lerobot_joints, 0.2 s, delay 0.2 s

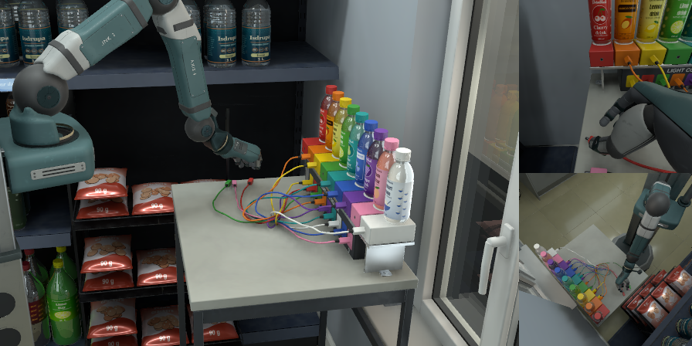R joints -6 50 119 -39 59, 616 92 66, 35 55 -76, 79 -61 -8, 11, tips 15 28 125, 15 65 125, 7 43 74. Torso joints 732. Base. Camera -174 -1384 752, 45 80 -39, 87 -48 1
{"j1.pos": -5.7, "j2.pos": 50.2, "j3.pos": 119.0, "j4.pos": -38.5, "j5.pos": 58.8, "grip.pos": 11, "thumb_x.pos": 14.6, "thumb_y.pos": 28.3, "thumb_z.pos": 124.7, "index_x.pos": 15.0, "index_y.pos": 64.9, "index_z.pos": 125.2, "middle_x.pos": 6.7, "middle_y.pos": 43.1, "middle_z.pos": 73.8, "t1.pos": 732.5, "forward.pos": 0.0, "left.pos": 0.0, "turn_left.pos": 0.0}

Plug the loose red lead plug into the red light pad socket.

{"j1.pos": -6.4, "j2.pos": 54.2, "j3.pos": 117.9, "j4.pos": -43.2, "j5.pos": 56.7, "grip.pos": 11, "thumb_x.pos": 14.7, "thumb_y.pos": 28.4, "thumb_z.pos": 124.8, "index_x.pos": 14.8, "index_y.pos": 65.0, "index_z.pos": 125.2, "middle_x.pos": 6.6, "middle_y.pos": 43.3, "middle_z.pos": 73.7, "t1.pos": 732.5, "forward.pos": 0.0, "left.pos": 0.0, "turn_left.pos": 0.0}
